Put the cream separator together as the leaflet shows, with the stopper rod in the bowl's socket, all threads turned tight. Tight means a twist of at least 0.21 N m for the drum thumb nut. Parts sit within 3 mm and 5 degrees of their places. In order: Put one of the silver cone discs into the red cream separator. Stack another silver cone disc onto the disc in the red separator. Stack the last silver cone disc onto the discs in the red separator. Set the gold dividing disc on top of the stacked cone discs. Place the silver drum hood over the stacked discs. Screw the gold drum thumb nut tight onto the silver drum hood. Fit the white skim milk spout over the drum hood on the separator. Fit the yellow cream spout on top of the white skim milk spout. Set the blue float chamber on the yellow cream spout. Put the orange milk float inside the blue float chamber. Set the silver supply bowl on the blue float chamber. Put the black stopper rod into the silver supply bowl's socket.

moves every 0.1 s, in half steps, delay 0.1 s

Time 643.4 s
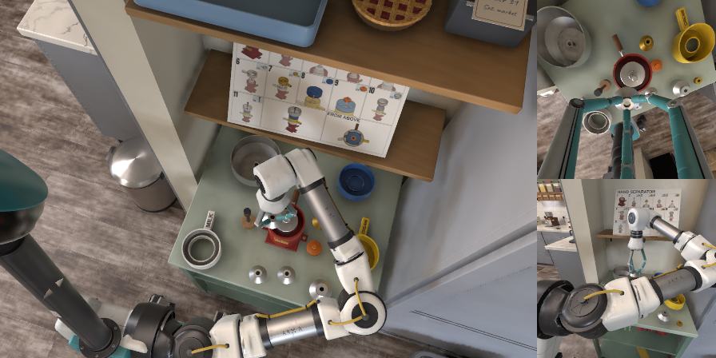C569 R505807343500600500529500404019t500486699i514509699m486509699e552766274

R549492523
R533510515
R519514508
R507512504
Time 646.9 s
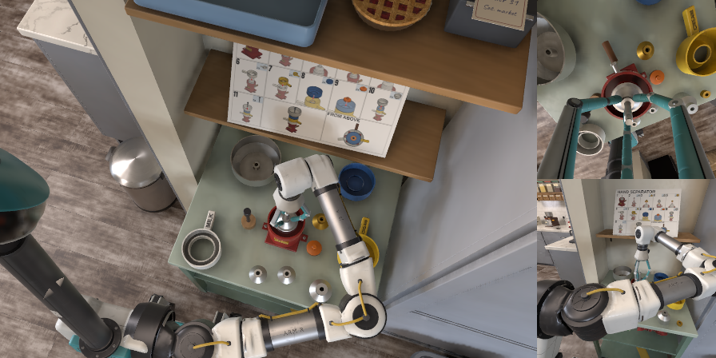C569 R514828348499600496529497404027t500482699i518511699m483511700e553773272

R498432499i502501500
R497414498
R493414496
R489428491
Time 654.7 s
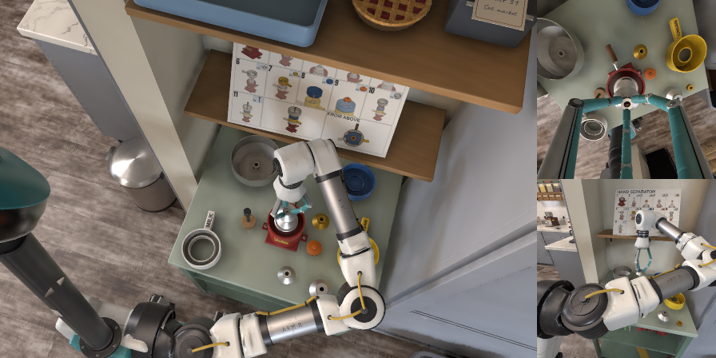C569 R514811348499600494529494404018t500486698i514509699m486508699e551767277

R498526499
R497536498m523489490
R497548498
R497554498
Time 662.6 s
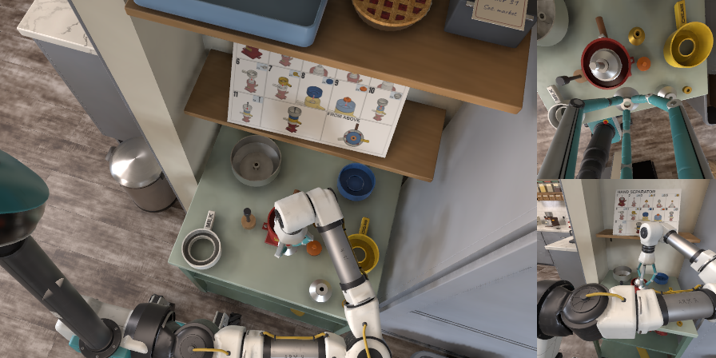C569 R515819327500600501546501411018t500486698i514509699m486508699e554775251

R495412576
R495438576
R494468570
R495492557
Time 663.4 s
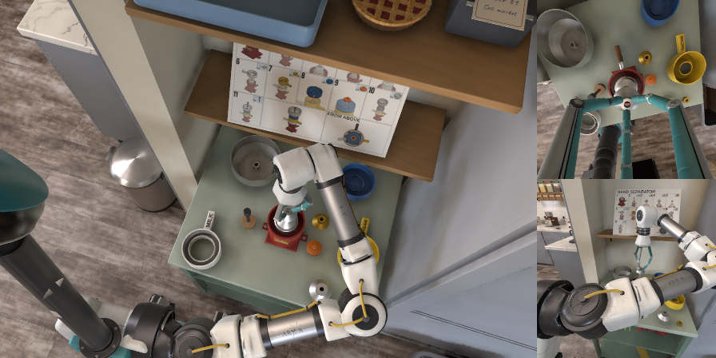C569 R514807347500600500546500411018t500486698i514509699m486508699e552767274

hold
hold
hold
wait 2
R496508502494500498500
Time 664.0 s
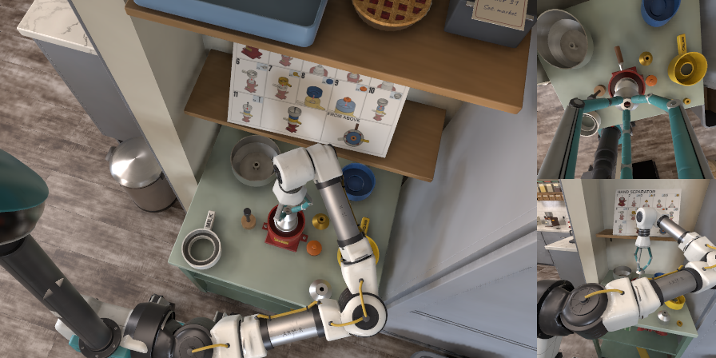C569 R514808348500600500546500411018t500487698i514509699m485508699e552767274

R495520504489500498500
R495526504489500498500
R496524502
R498520499
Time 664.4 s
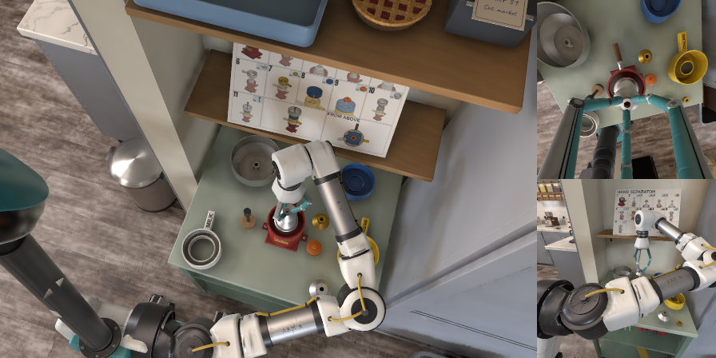C569 R514811348501600495546496411018t500487698i514509699m485508699e552767276

R498522499
R498536499
R497548498t500513496i480490492m522488491
R497548498
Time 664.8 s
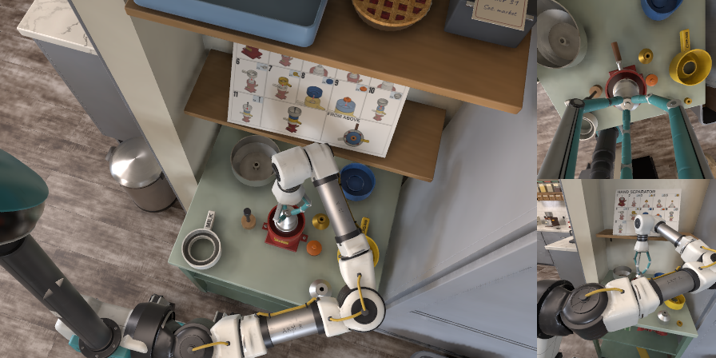C569 R514817348501600495546495411018t500487698i514509699m485508699e552769276

R497538498
R498524499
R498514499
hold
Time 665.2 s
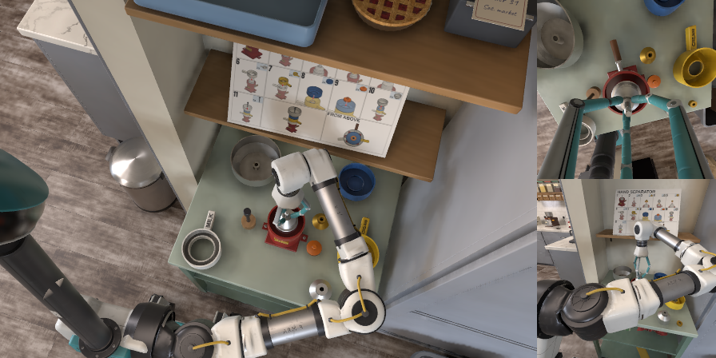C569 R514823348501600495546495411018t500486698i514509699m486508699e552772275

R497502498
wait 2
Rt500506498i489495496m511494496
R497498498t500501500i500500501m500500501
Rt500499500i501500500m499500500
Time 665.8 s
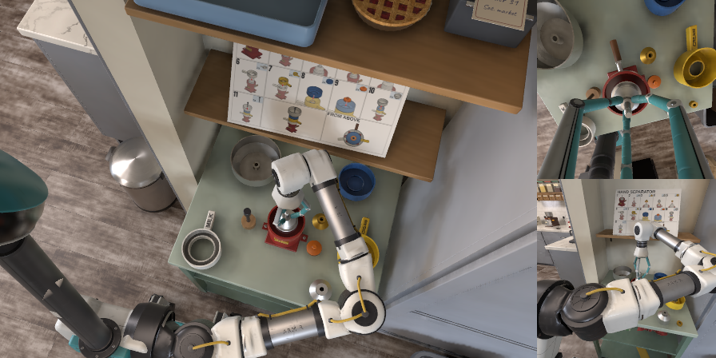C569 R514824348501600495546495411019t500486698i514509699m486509699e553772275

Rt500498500i501501500m499501500
Ri501501499m499501499
R498494499t500498500i502501500m498501500
R498480499t500491500i506503500m495503500
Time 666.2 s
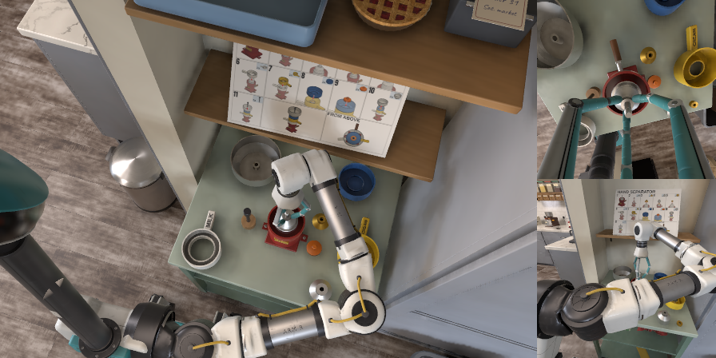C569 R514824348501600495546495411023t500484699i516510699m484510699e553772274

R497460501t500490500
R497438501t500494501e497476505
R498426499e497474505
R508434496m499500500
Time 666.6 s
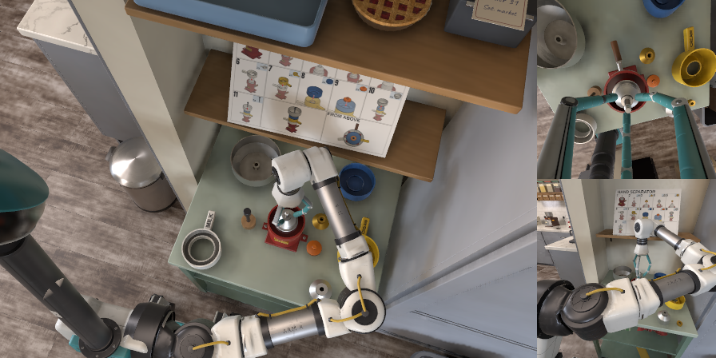C569 R514820348501600495546495411037t500475699i522513699m479513699e552770275

R521456495502500501500
R542490495504500501500
R559524494507502500500
R574558497507502500500
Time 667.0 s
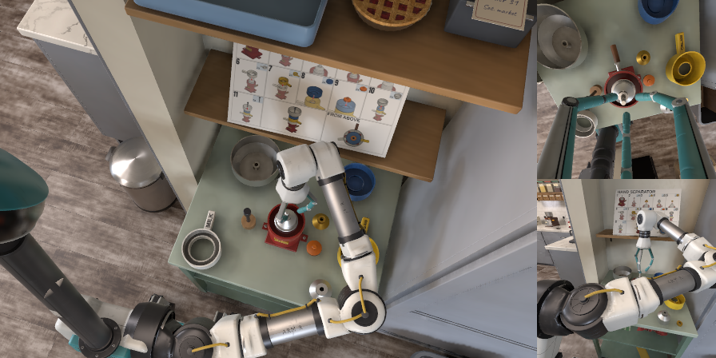C569 R517811348500600496546496411038t500474700i522513699m478513699e552768274

R580584503507502500500
R579602507507504500500
R574610511507504500500
R565614517506504499500
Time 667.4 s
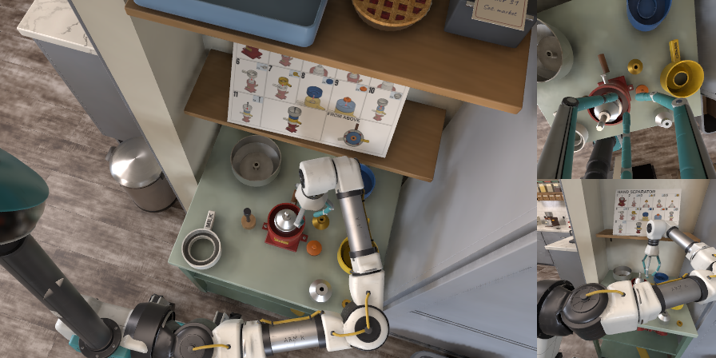C569 R531823349500600500545500411038t500474700i522513699m478513699e554773265

R558614525506506499500
R546608531501504498500
R535594533498504499500e498514528
R522570532
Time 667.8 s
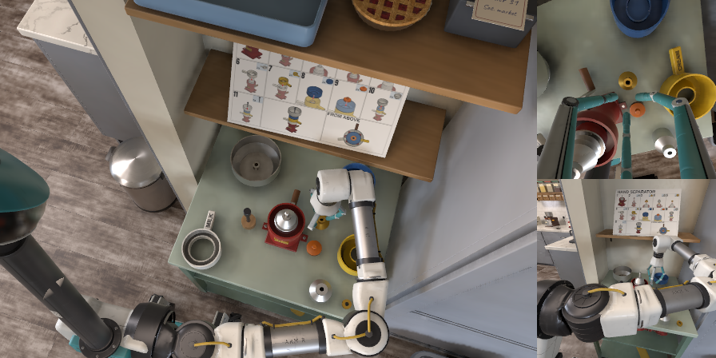C569 R541843353500600502542502409038t500474700i522513699m478513699e554778263

R512546522498502499500
R504526512
R500514507
R499506504
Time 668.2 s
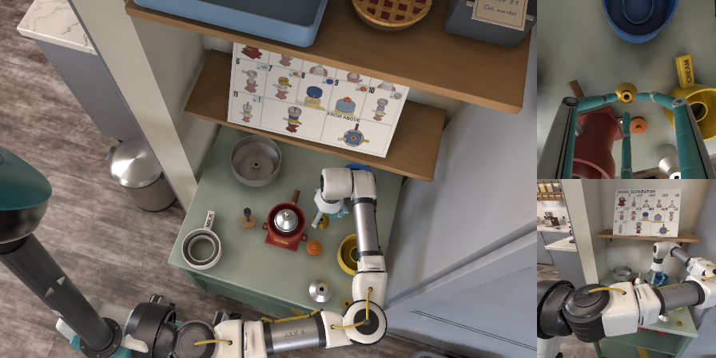C569 R545853357500600500541501409038t500474700i522513699m478513699e554779268

R499502502500500500500
hold
hold
R497496498
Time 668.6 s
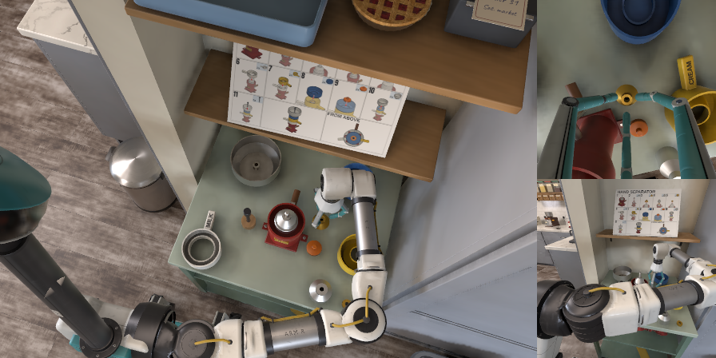C569 R545855358500600500541500409038t500474700i522513699m478513699e554779268

hold
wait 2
R495512497
R494528494
R494538494498502499500
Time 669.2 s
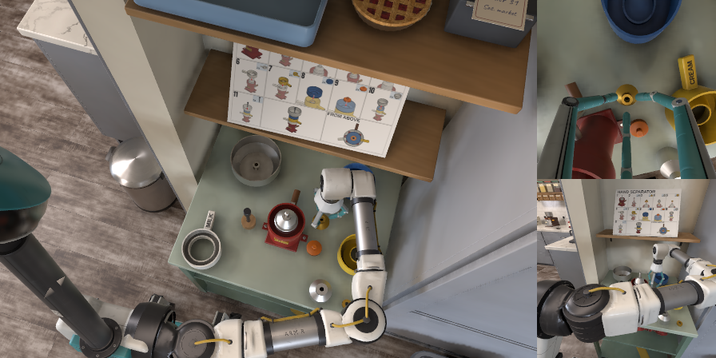C569 R545855358500600500541500409038t500474700i522513699m478513699e554779268

R496536495
R497526498
R498516499
hold
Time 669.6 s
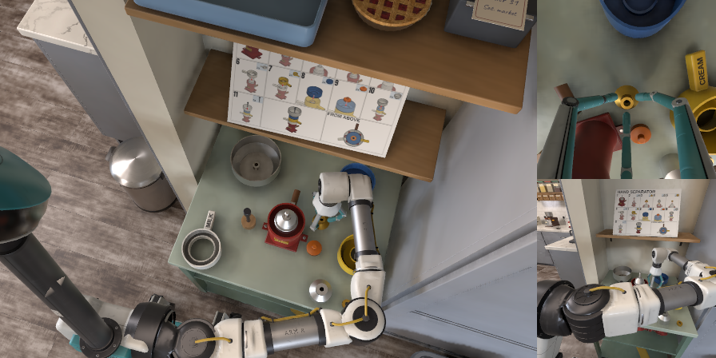C569 R544862357500600499540499408038t500474700i522513699m478513699e554781268

hold
hold
R497498498
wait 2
Rt500505500i497498501m504497500
hold
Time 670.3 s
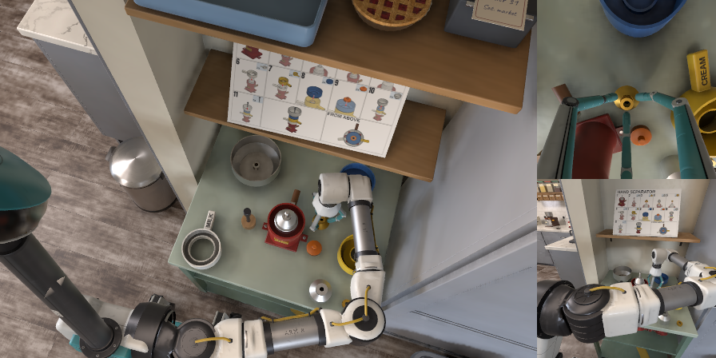C569 R544863357500600499540499408038t500474700i522513699m478513699e554781268

Rt500506500i496497500m504498500
Rt500505500i495497500m504498500
Rt500505500i495497500m504498500
Rt500506500i496497500m504498500
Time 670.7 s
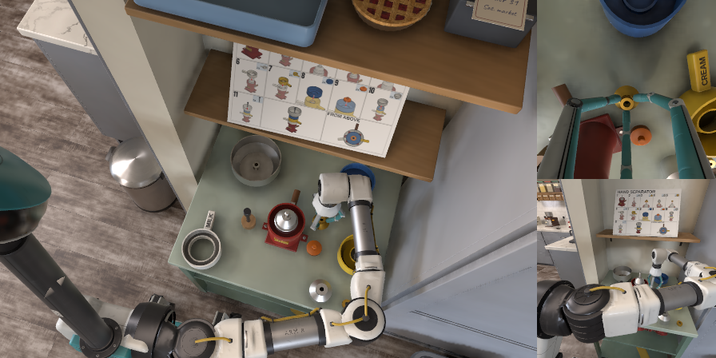C569 R544863357500600499540499408027t500481700i518511700m482510699e554781268

Rt500501500i499499500m504498500
Rt500502499i497498499m502499499
Rt500508497i489494496m509494496
Rt500515494i481489492m516490493
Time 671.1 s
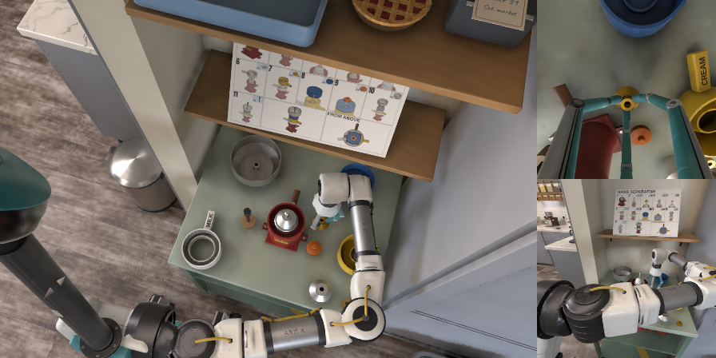C569 R544863357500600499540499408021t500484700i516509700m486508700e554781268

Rt500518493i477487490m521488491
Ri478486491m521489492
R497486498503500499500t500515495m521490492
R496468495i479485491
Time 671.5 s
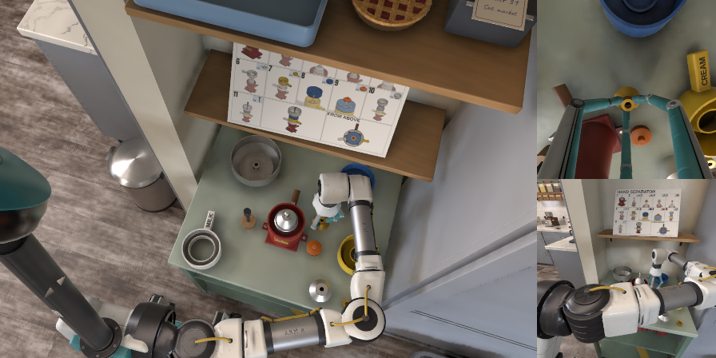C569 R544863357500600499540499408018t500487698i514510699m486507699e554781268

R494438484
R490408469
R483384460
R479368459
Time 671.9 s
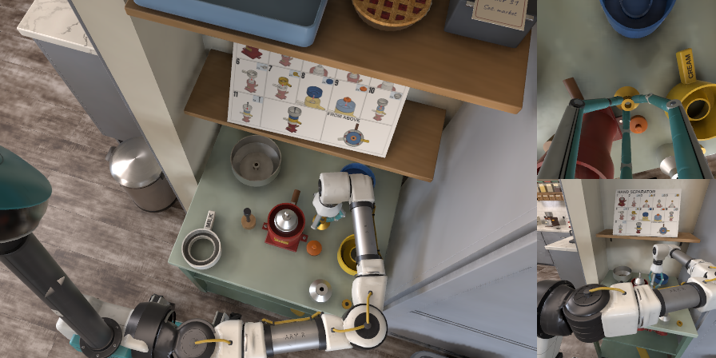C569 R544855355500600501540501408018t500487698i514509699m487507699e554780265

R473362465
R466360475m521491492e499468497
R456362480
R444364486
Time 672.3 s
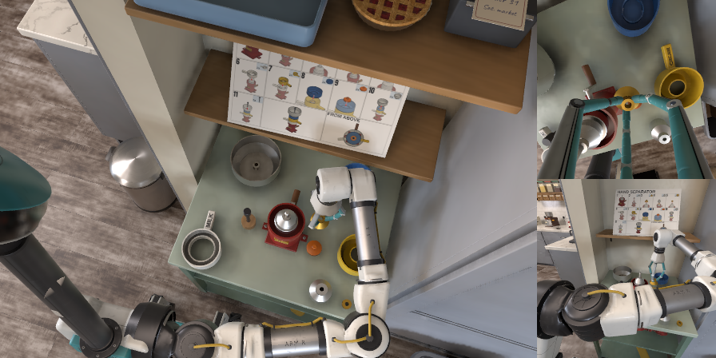C569 R539829349500600501540501408018t500487698i515509699m487508699e554776261

R430374489
R420386494
R411412496
R411442500
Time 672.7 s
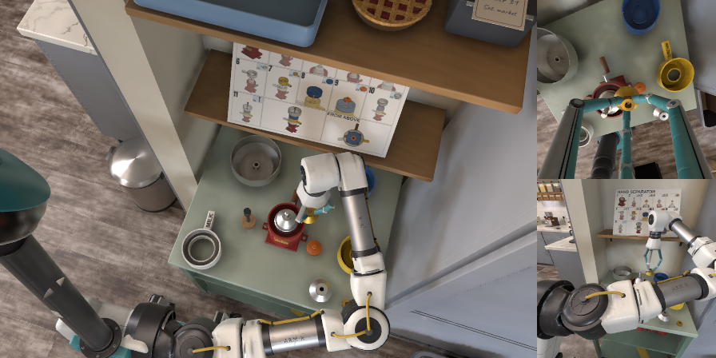C569 R528809347500600501540501408018t500487698i515509699m487508699e554770267

R422476501
R442500500499498502500
R464512500t500514496m522491492
R479514498
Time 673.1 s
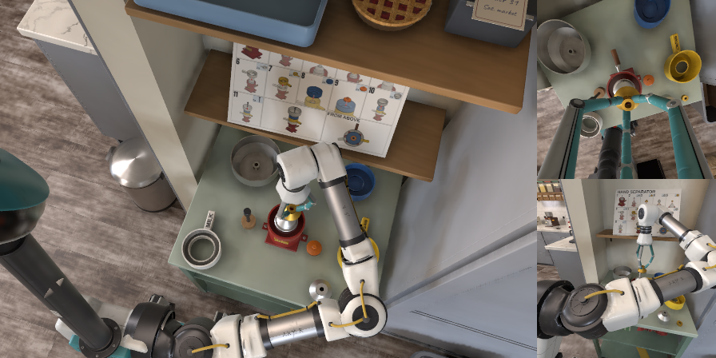C569 R516805347501600501541500409018t500487698i515509700m487508699e552767274

R488510499
R494504498
hold
hold
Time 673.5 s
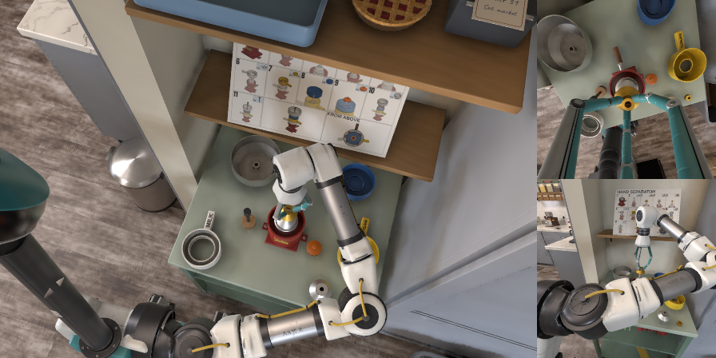C569 R514807347500600501541501409018t500487699i516508700m488508699e552767274

Ri477487490m520491492
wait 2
R496510499498500496500
R492520502496500492500
R492526502i476488490
R494522501
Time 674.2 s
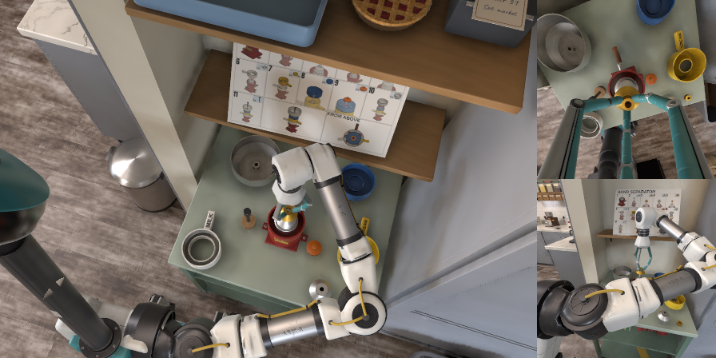C569 R514809347501600499541499409018t500487699i515508700m488508699e552768275

R497518498
R497518498e502502489
R497528498
R497536498
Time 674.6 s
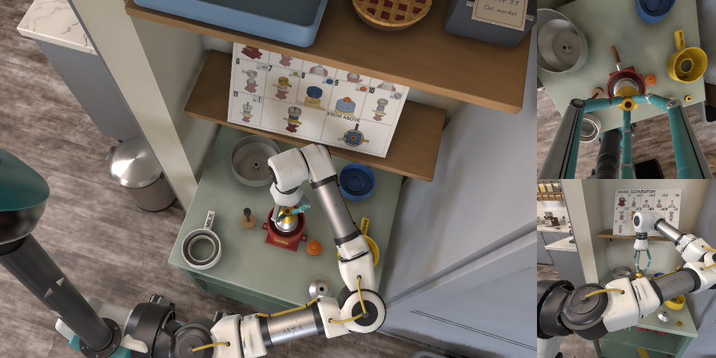C569 R514812348503600498541497409018t500487699i515509700m488508699e552768275

R497538498
R498532499
R498520499
R498512499
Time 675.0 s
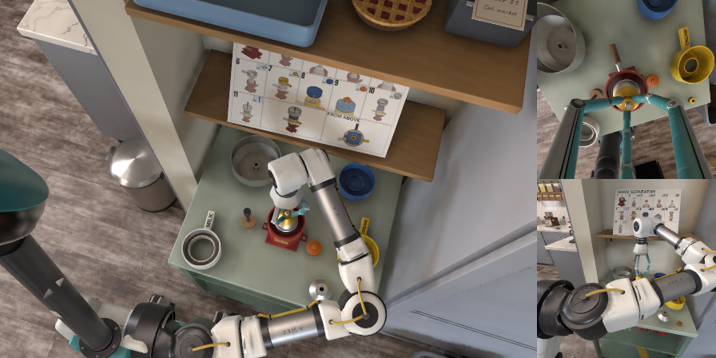C569 R514819348503600498541497409018t500487699i515509700m488508699e552770274

hold
hold
hold
hold
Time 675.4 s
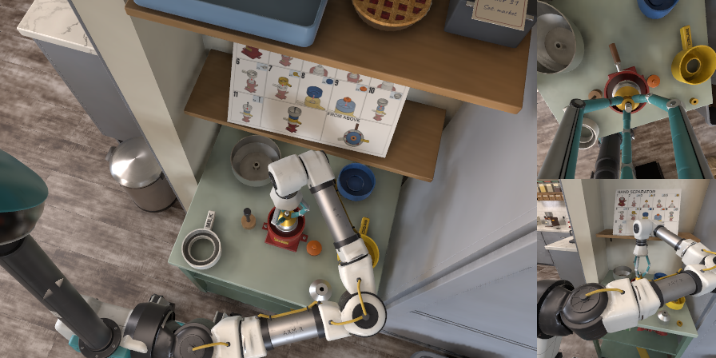C569 R514821348503600499541497409018t500487699i515509700m488508699e553770273

R497498498t500507498i488493496m511495496
R497496498t500500501i500500501m500500501
Rt500499500i501500500m499500500
Rt500499500i501501500m499501500
Rt500498499i501501499m499501499
R498494499t500498499i502501499m498501499
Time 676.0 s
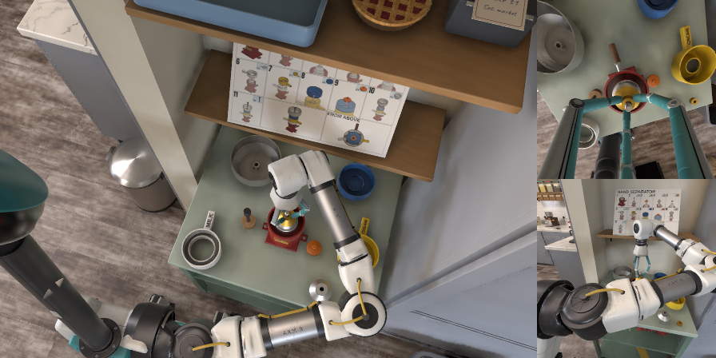C569 R514820348503600499541497409022t500485699i517510700m486509699e553770273

R498478499t500491500i506504499m493504500
R497460498t500486501i510505500m489506501
R499440494i507504500
R503432488m495502500
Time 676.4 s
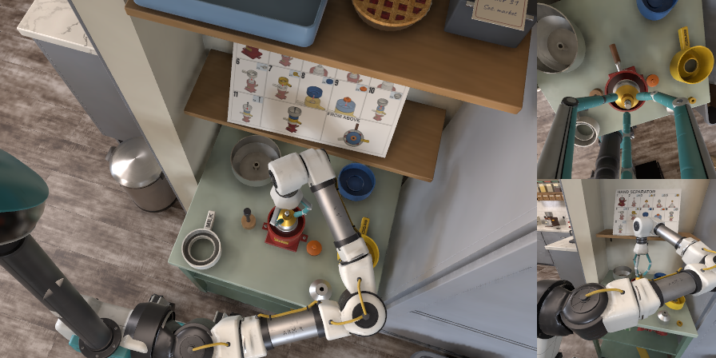C569 R514818348503600499541497409039t500475699i524514699m479513699e552770274

R517444468m498501500
R529466442502500501500
R546498418502502501500
R555524400503502502500
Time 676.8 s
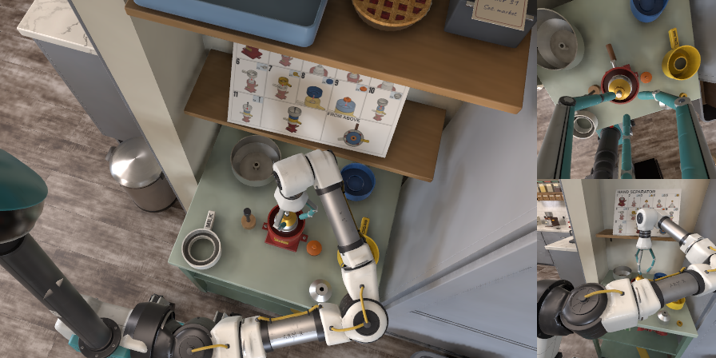C569 R517809342503600499541498409048t500470700i527516699m474515699e553768271

R560548393501502503500
R558562392
R557572394
R555576397
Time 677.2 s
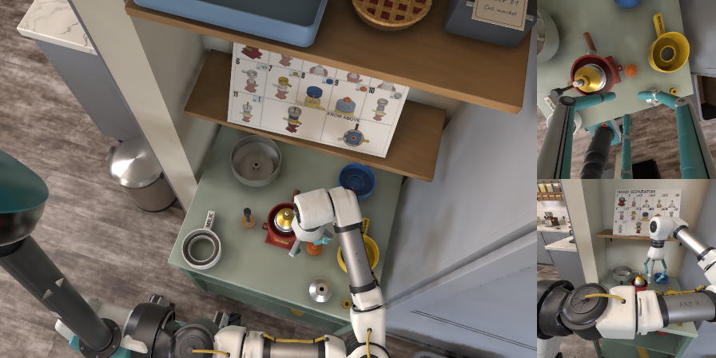C569 R528817324501600500540500408048t500470700i527516699m474515699e554775248

R554580399500500500500e468540361
R550584404e460538370
R544586416502502501500e457538384
R534582431
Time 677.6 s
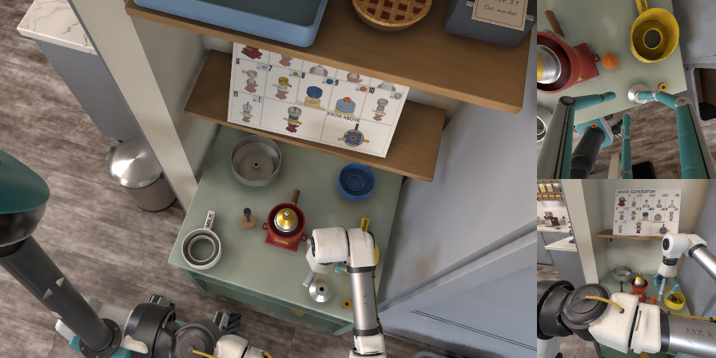C569 R537832307501600500540500408048t500470700i527516699m474515699e550781225

R524568453
R512550472
R504530486
R502518494
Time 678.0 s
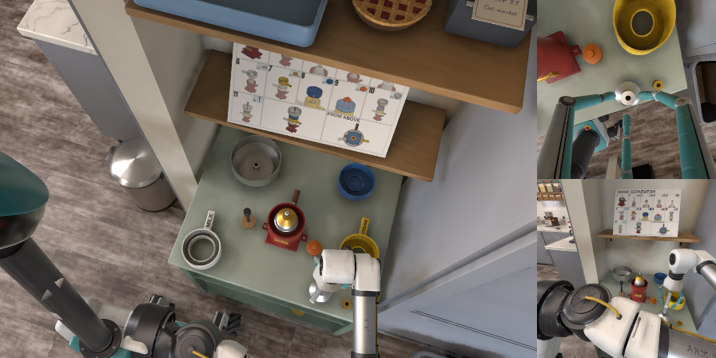C569 R541843300500600501539500408048t500470700i527516699m474515699e544785212

hold
hold
hold
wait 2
R495514497
